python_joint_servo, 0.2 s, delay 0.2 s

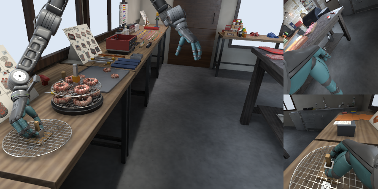R joints -4 30 33 43 90 -27 -24, 384 -692 898, 52 31 -80, 50 -87 -1, 23, tips 15 26 124, 24 64 125, 6 65 125, -10 40 65. L joints 33 18 -53 94 8 -78 53, 562 45 1103, 0 0 -100, -100 0 0, 96, tips 15 12 123, 21 -106 124, 4 -106 125, -13 -107 122. Torso joints 637. Base. Camera 1096 -947 1368, -58 70 -42, 75 66 5
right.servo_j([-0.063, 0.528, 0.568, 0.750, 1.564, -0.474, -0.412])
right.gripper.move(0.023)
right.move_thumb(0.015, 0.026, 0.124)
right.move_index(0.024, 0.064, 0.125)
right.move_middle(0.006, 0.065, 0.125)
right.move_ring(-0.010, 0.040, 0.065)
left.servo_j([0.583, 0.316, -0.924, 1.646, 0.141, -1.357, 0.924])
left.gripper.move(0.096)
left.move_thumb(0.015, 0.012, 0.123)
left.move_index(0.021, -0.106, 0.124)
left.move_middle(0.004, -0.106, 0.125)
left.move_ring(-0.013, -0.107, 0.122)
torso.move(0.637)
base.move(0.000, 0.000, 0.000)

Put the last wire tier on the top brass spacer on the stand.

right.servo_j([-0.180, 0.552, 0.530, 0.930, 1.468, -0.454, -0.172])
right.gripper.move(0.006)
right.move_thumb(0.017, 0.046, 0.119)
right.move_index(0.022, 0.055, 0.122)
right.move_middle(0.006, 0.057, 0.122)
right.move_ring(-0.010, 0.041, 0.061)
left.servo_j([0.583, 0.316, -0.925, 1.646, 0.140, -1.357, 0.925])
